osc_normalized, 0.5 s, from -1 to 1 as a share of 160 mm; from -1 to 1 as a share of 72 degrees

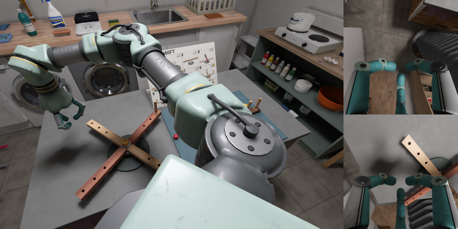R 585 -232 165, -1 0 -100, -98 -19 1, 23, tips 0 -19 133, 17 10 132, -17 9 132. L 382 319 294, 0 0 -100, 3 -100 0, 22, tips 0 19 133, 17 -10 133, -16 -9 133. Base. Head -61 47. Camera 66 -69 633, 33 -59 -73, -87 -49 0

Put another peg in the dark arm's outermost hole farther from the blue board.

[-0.381, -0.362, 0.055, -0.001, -0.001, 0.015, 0.70, 0.000, -0.007, 0.007, 0.003, 0.000, 0.008, -0.008, 0.001, 0.008, 0.001, 0.003, -0.001, 0.000, 0.000, 0.000, 0.69, 0.000, 0.000, 0.000, 0.000, 0.000, 0.000, 0.000, 0.000, 0.000, 0.000, 0.000, 0.000, 0.000, 0.000]
